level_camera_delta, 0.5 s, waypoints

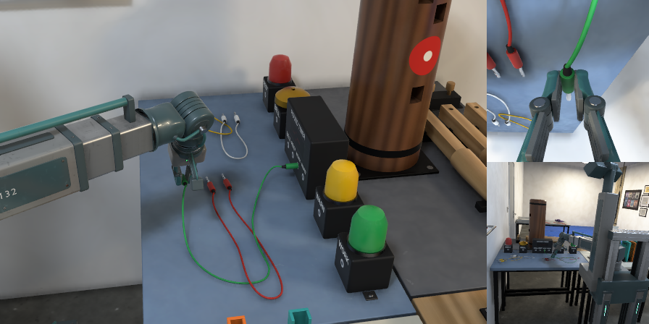R -128 715 1048, -14 91 40, -94 0 -33, 13. Base. Camera 792, 1 54 84, 100 -1 0

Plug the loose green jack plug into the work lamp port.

R588498402500574500487 B500500500
